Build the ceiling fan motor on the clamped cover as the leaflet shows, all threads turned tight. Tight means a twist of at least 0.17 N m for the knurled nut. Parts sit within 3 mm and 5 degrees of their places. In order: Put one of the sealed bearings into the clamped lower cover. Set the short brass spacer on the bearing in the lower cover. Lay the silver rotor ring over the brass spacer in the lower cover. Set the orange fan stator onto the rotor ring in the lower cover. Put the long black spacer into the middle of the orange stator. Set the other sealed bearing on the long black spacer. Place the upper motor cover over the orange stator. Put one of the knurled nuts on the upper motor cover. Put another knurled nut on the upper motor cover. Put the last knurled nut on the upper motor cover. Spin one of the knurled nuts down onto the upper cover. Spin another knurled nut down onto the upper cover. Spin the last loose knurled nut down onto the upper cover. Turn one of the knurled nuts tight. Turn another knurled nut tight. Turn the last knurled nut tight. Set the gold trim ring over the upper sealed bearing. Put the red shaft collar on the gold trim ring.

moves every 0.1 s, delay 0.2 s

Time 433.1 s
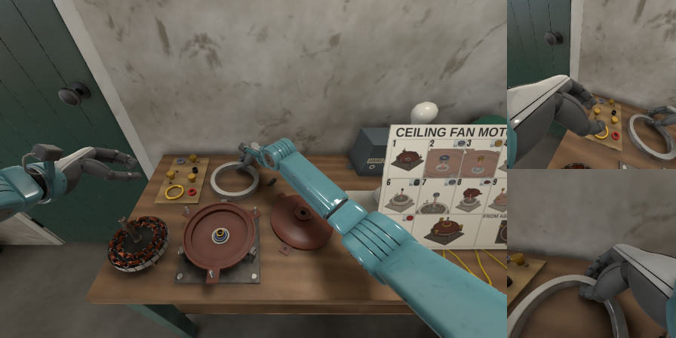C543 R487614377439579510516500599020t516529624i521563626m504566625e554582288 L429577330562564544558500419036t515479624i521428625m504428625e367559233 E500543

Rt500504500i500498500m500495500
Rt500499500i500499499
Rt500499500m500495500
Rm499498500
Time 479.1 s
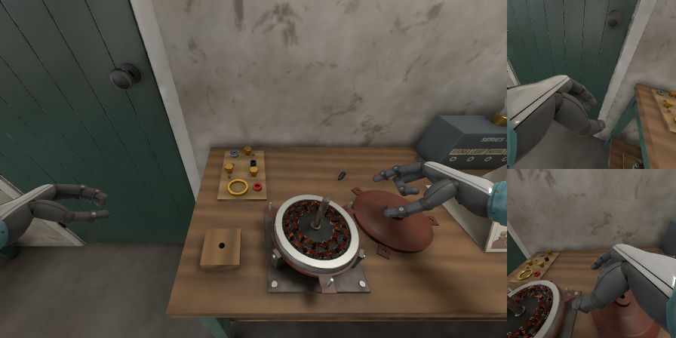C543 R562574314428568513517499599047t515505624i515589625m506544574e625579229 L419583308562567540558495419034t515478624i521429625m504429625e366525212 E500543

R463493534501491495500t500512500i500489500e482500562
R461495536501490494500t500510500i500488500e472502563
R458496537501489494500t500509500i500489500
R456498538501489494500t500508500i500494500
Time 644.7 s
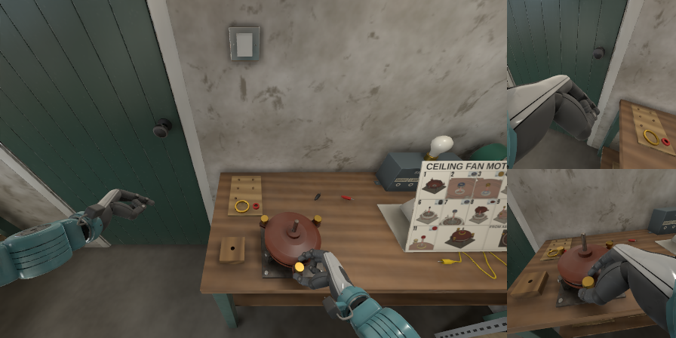C543 R530633298435570529541500591019t515523624i515570625m506543572e587605197 L428608329562564545558500419000t521456580i518452624m506456574e366557235 E500543

R500499504500472500500m500500501
R501499505500465500500i500499500
R501500505500464500500
R501500504499468500500
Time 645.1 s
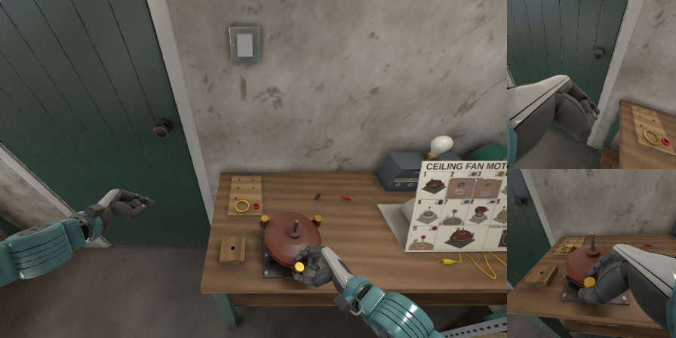C543 R529633298429571507509500600019t515523624i515570625m506543574e609597215 L427608329562564545558500419000t521456580i518452624m506456574e366557235 E500543

R503500504499473500500
R503500504500476500500
R503500504500477500500e507478539
R501500504500477500500e496496527
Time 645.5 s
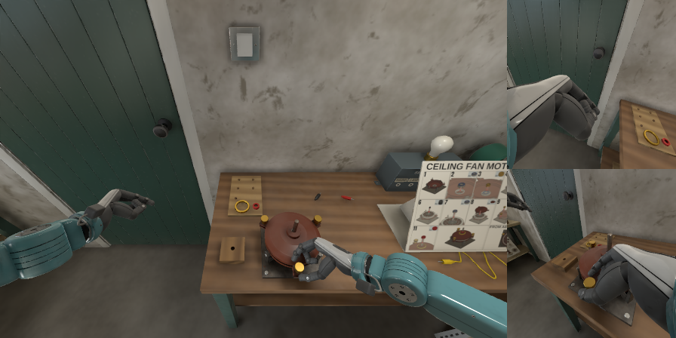C543 R530633298433571478469500595019t515523624i515570625m506543574e623580241 L427608329562564545558500419000t521456580i518452624m506456574e366557235 E500543

R498499503500476500500
R497498502500482501500
hold
R500500500500498500500
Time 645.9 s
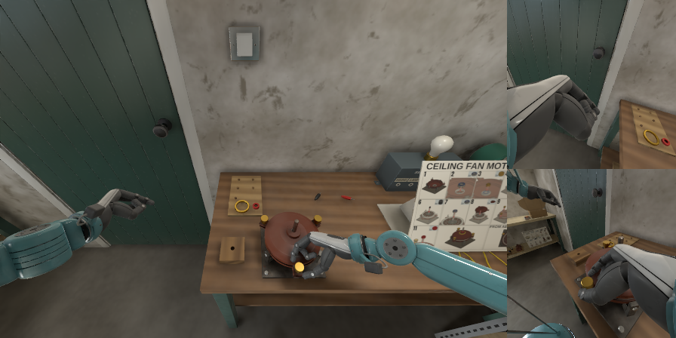C543 R530633299443571459441500581019t515523624i515570625m506543574e621581250 L428608329562564545558500419000t521456580i518452624m506456574e366557235 E500543

hold
hold
R500501500t500503500i500497500
R500502499t500504500i500496500
Ri500496500
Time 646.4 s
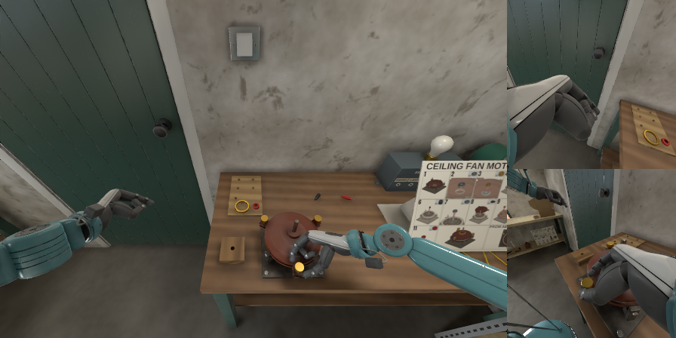C543 R530633299444571458440500580019t515523624i515570625m506543574e620581251 L427608329562564545558500419000t521456580i518452624m506456574e366557235 E500543

R500501500t500503500i500496500
Rt500503500i500496500
R500500500500502500500t500503500i500496500
R501501499500512500500t500499500i500499500
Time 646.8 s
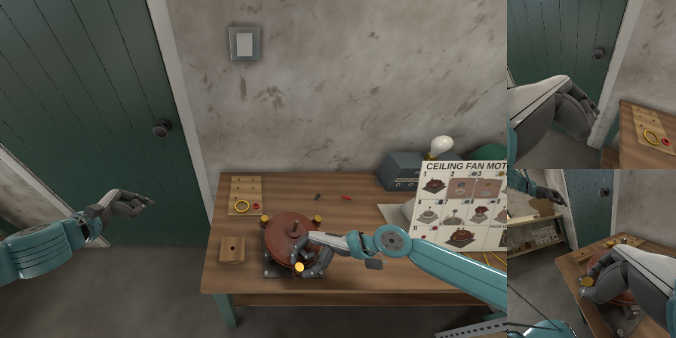C543 R530633299444571458440500580013t515527624i515566625m506543574e620581250 L427608329562564545558500419000t521456580i518452624m506456574e366557235 E500543

R502501497500522499500t501511497i502489496m500500499
R501500496500525500500t503524492i504478491m500500497e509495477
R500499496500524501500t503532487i505470486e500511467
R499499496500524501500t505530488m500500497e491525456
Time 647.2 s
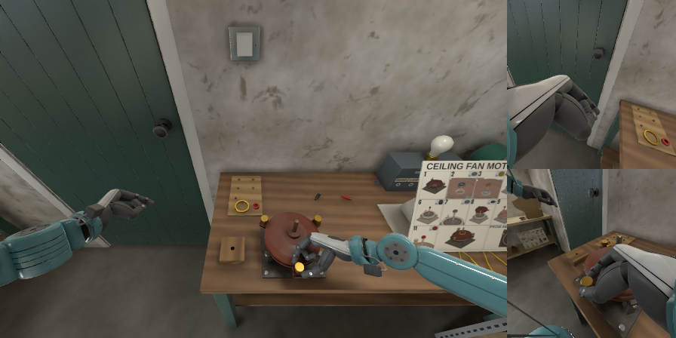C543 R530634298438571467454501589011t515528624i515564625m506543574e623579247 L427608329562564545558500419000t521456580i518452624m506456574e366557235 E500543

R499499496500527501500i505470486m500500497e479536445
R499498497501529500500i504469486m500500497
R499499497501531500500t508528489m500500497
R500499497500531500500
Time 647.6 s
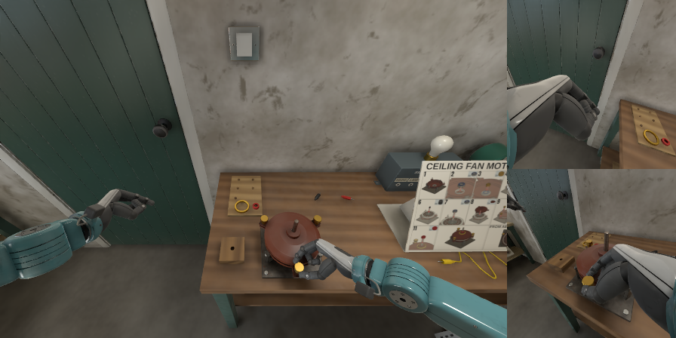C543 R530634298430571490487501599007t512531623i516564625m507544570e620587230 L427608329562564545558500419000t521456580i518452624m506456574e366557235 E500543

R499499497500531500500m500500497
R500499498500526500500
R500499499500515500500t509528489m500500497
hold
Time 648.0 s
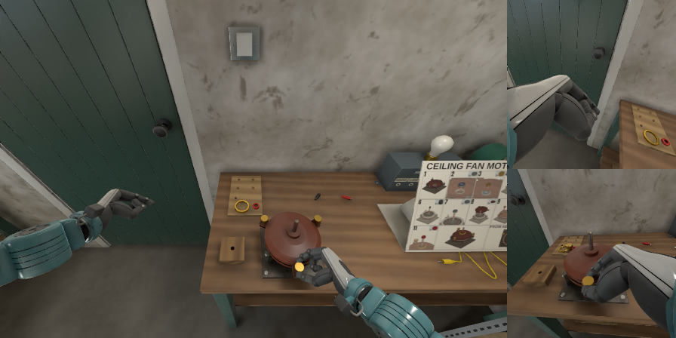C543 R530633297432571520529500596008t512531623i516564625m507544567e598602204 L427608329562564545558500419000t521456580i518452624m506456574e366557235 E500543

hold
R500499500m500501499
hold
hold
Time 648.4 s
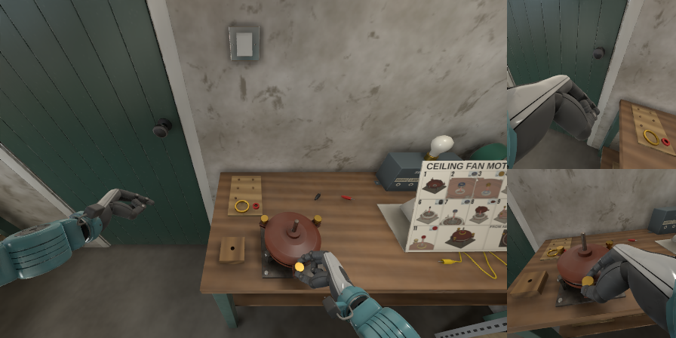C543 R530633297435571529541501591008t513530623i516563625m507544564e588604198 L427608329562564545558500419000t521456580i518452624m506456574e366557235 E500543

hold
R500498500
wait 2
Rt505517495i502482494
Rt500502500i500498500
Rt500499500i500501500
Rt501499500i501501500
Rt502499499i501502499
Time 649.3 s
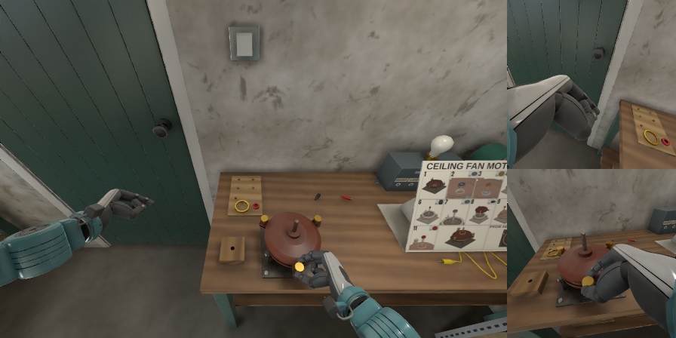C543 R530633298435571529541500591010t512529624i515565626m507545563e588604198 L427608329562564545558500419000t521456580i518452624m506456574e366557235 E500543

Rt501498500i500502500
Rt502496500i500505500m500499504
Rt502496501i500504500m500499507
Rm500499507
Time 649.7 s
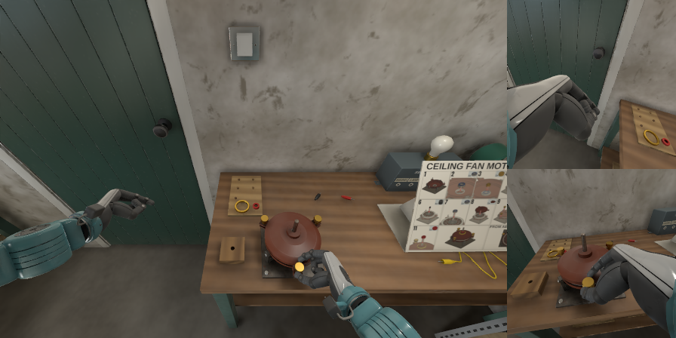C543 R530633298435570529541500591015t513526623i516568625m507544564e588604198 L427608329562564545558500419000t521456580i518452624m506456574e366557235 E500543

Rm500500506
R500500500m499500504
R500499500
R500498501500492500500t501500500m500500502e517497510
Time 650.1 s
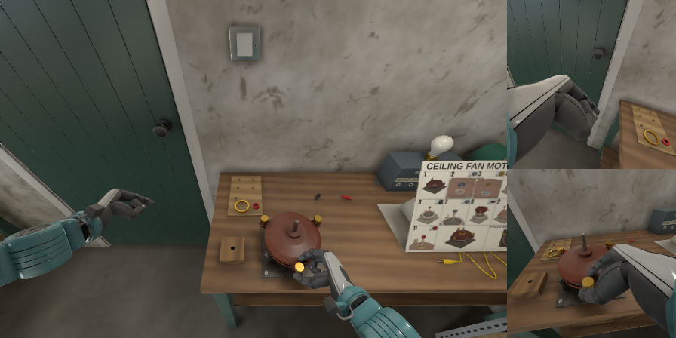C543 R530633298435571529541500591019t514523624i516570625m507543572e588604198 L428608329562564545558500419000t521456580i518452624m506456574e366557235 E500543

R500499503500476500500e548488533
R501500504500464500500i499500500e572475558
R501499505500463500500
R501499504500466500500
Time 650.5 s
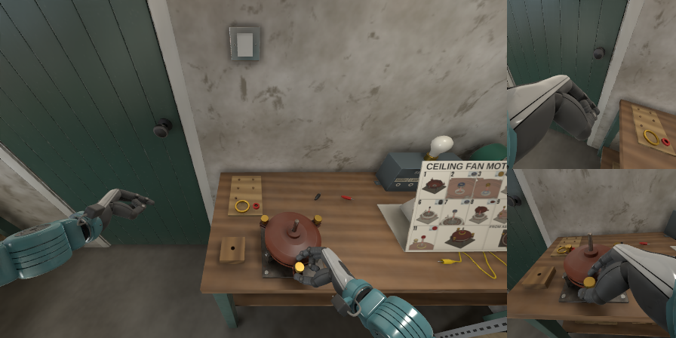C543 R529633298430571509513500599019t515523624i516571625m507543574e604600211 L427608329562564545558500419000t521456580i518452624m506456574e366557235 E500543

R501499504500469500500
R503501504499471500500
R503501505499472500500e508479546
R501500505500472500500
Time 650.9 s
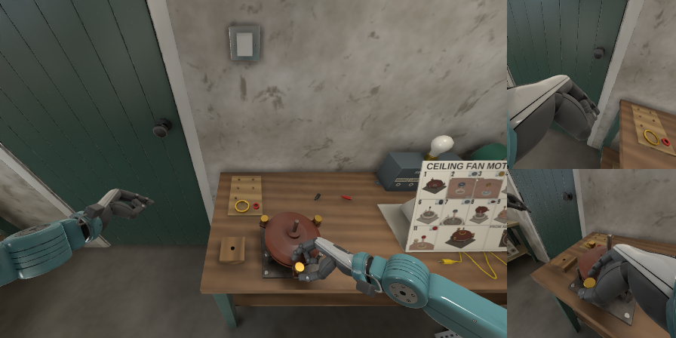C543 R530633298433571477468500595019t515523624i515571625m507543574e622583238 L427608329562564545558500419000t521456580i518452624m506456574e366557235 E500543

R498498502500478501500
R498498501500489501500
hold
hold
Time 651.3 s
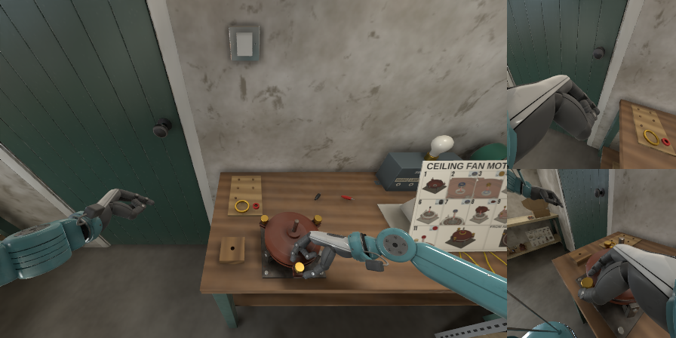C543 R530632298442571459442500582019t515523624i515571625m507543574e620583247 L428608329562564545558500419000t521456580i518452624m506456574e366557235 E500543

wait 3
R500501499
hold
R500501500
hold
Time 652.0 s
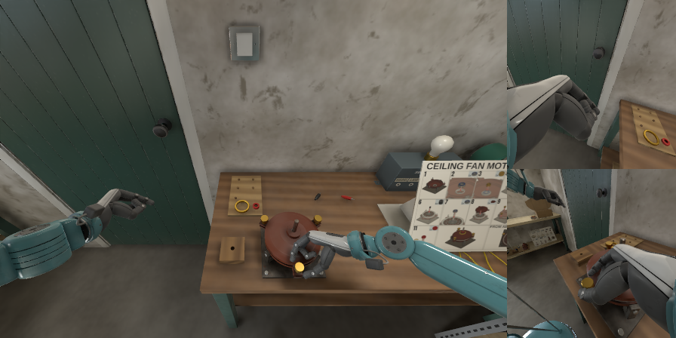C543 R530632298443571459442500581019t515523624i515571625m507543574e620583248 L427608329562564545558500419000t521456580i518452624m506456574e366557235 E500543

hold
R500501500t500503500i500497500
Rt500504500i500495500
R500502500t500504500
Rt500504500i500495500
Rt500504500i500495500
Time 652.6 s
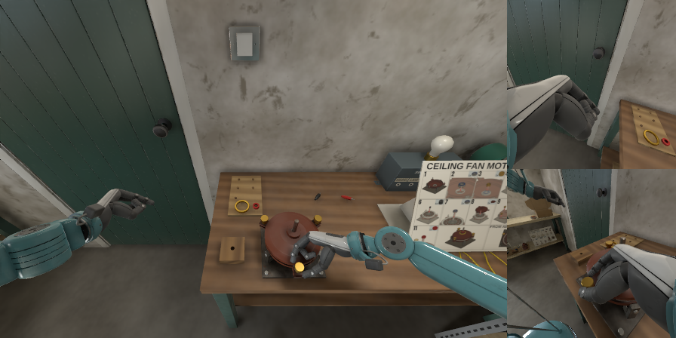C543 R530633298443571459442500581014t515526624i515567625m507543574e620583248 L427608329562564545558500419000t521456580i518452624m506456574e366557235 E500543

R500500500500501500500t499499500i500495500
R501501499500511500500t500505499i501495499
R502501497500521499500t501518495i503483494m500500498
R501500495500525500500t503530489i505473488m500500497
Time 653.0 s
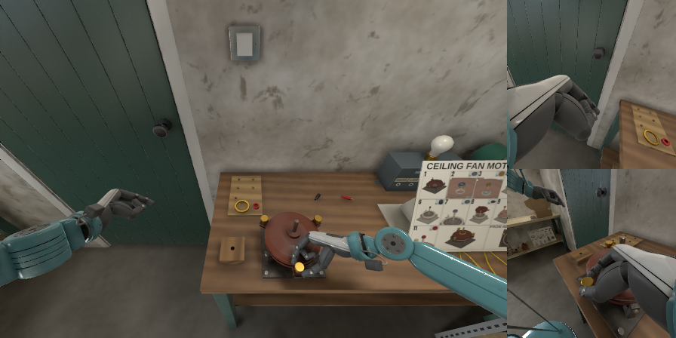C543 R530633299440571462447501585011t515527624i515563626m507543574e621583246 L428608329562564545558500419000t521456580i518452624m506456574e366557235 E500543

R499499495501525501500t504532487i506470486m500500497e498512464
R499499496500525501500t506532487i506468485m500500497e485528451
R501499498500521500500t507531487m500500497e482527456
R501500499500512500500m500500497
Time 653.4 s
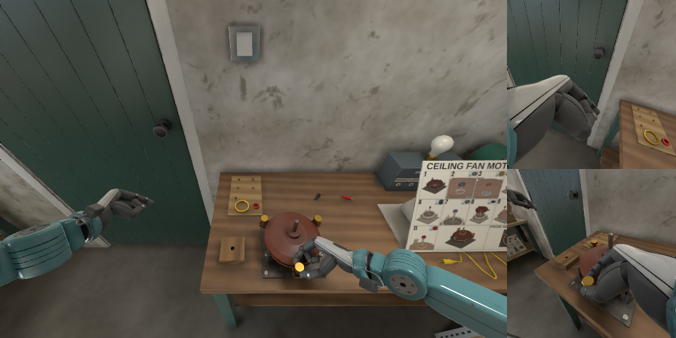C543 R530633298431571485479500598008t512531623i515563625m507543571e620586232 L427608329562564545558500419000t521456580i518452624m506456574e366557235 E500543

Rm500500497
hold
Rm500500497
R499500500500503500500
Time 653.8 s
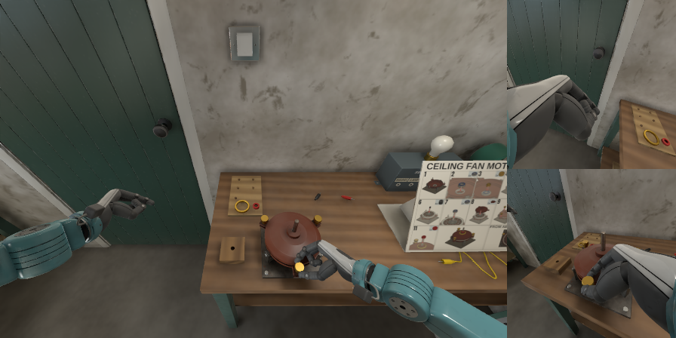C543 R530633298430571492489500599008t513531624i515563626m507544567e618590226 L427608329562564545558500419000t521456580i518452624m506456574e366557235 E500543

R498499498500515500500m500500497
R498499497501528500500
R498500496501535500500
R499500496500535500500t509530488m500501499
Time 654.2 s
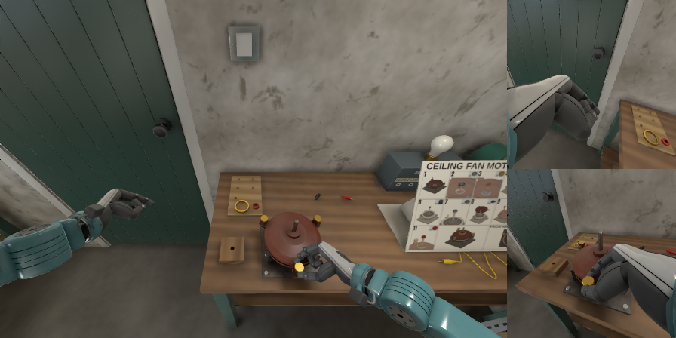C543 R529633297429571506508500600008t512531623i515564626m507544564e608597214 L427608329562564545558500419000t521456580i518452624m506456574e366557235 E500543

R500500497500524500500
hold
hold
hold
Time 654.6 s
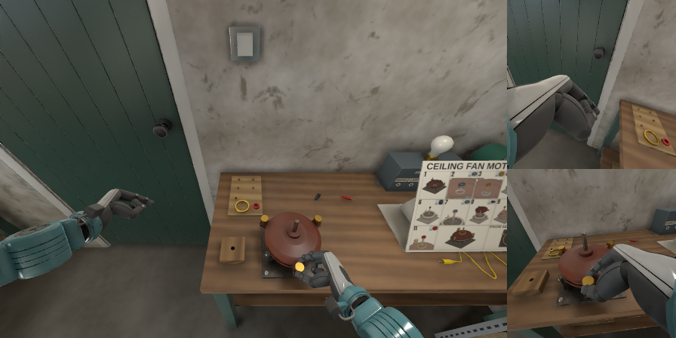C543 R530633297435571529541500591008t513531624i515564626m507545563e585605196 L428608329562564545558500419000t521456580i518452624m506456574e366557235 E500543

hold
R500499500t504516495i503483494
Rt500499500i500499500
Ri500501500
Rt500499500i500501500
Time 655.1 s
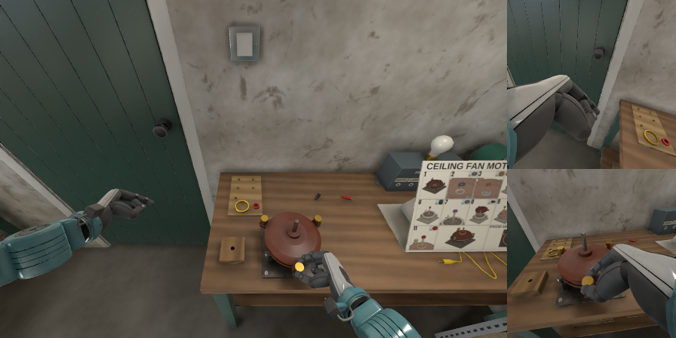C543 R530633297435571529541500591009t513531624i515564626m507545563e584605196 L427608329562564545558500419000t521456580i518452624m506456574e366557235 E500543

Rt501499500i500501500
Rt501498500i500502500
Rt501494500i500505499m500499504
Rt502495500m500500506
Ri500502500m499500506
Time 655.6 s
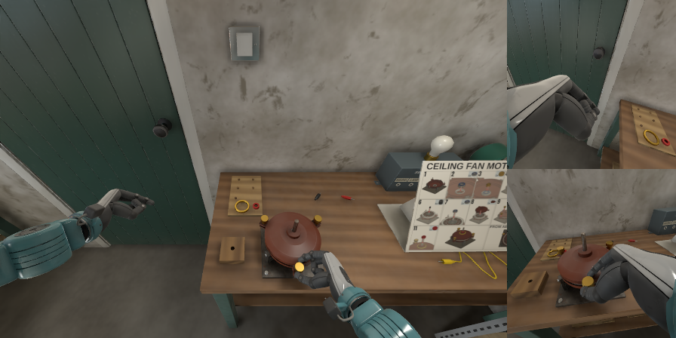C543 R530633297435570529541500591015t513526624i515568626m507544564e584605196 L427608329562564545558500419000t521456580i518452624m506456574e366557235 E500543

Rm499500506
Rm500499505
R500499500t500500501
R499499502500491500500i500501500m500500502e521498514
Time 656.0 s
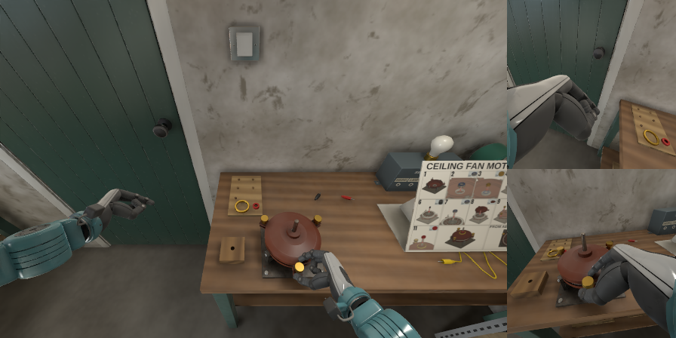C543 R530633297435570529541500591018t515523624i515570626m506543572e584605196 L427608329562564545558500419000t521456580i518452624m506456574e366557235 E500543

R499499504500475500500e553491537
R501500505500463500500e576478560
R502499505500462500500m500500501
R501499505499465500500
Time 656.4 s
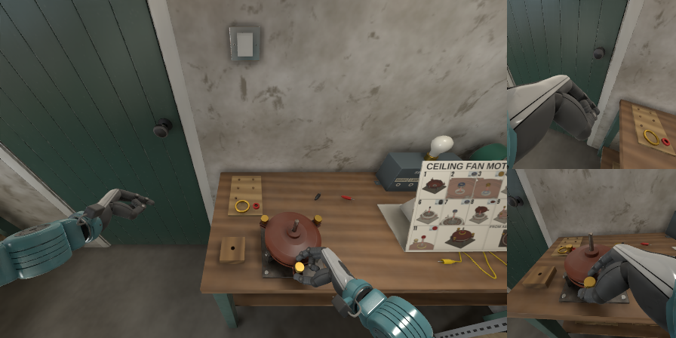C543 R529633298430571509512499599018t515523625i515570625m506543574e602601209 L427608329562564545558500419000t521456580i518452624m506456574e366557235 E500543

R501500504499467500500
R503501505499469500500e522469558
R502501505500470500500
R499499503500472500500
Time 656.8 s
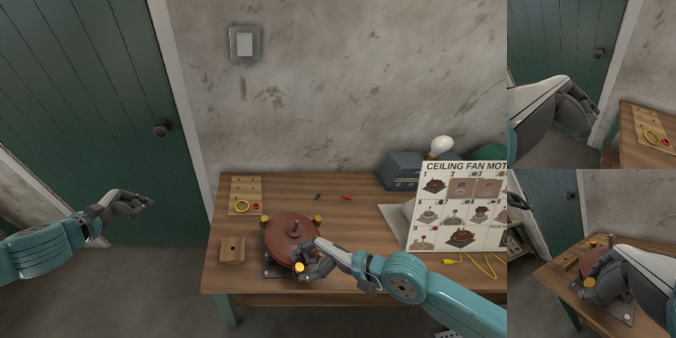C543 R530633298433571478469500595019t515523625i515571626m506543574e619588232 L428608329562564545558500419000t521456580i518452624m506456574e366557235 E500543

R498498502500483501500
hold
R500500499500499500500
hold
